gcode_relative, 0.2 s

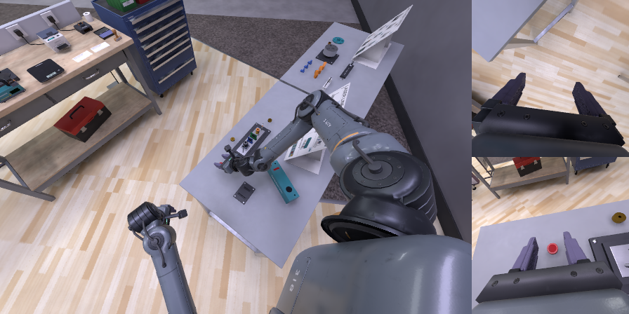R 484 -382 52, 75 -8 -66, -11 -99 0, 52. L 464 -9 147, -1 -5 -100, -56 83 -3, 94. Base. Camera 193 -55 895, 24 -40 -88, -86 -52 0

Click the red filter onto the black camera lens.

T1 G91 G1 X1.8 Y1.1 Z-16.1
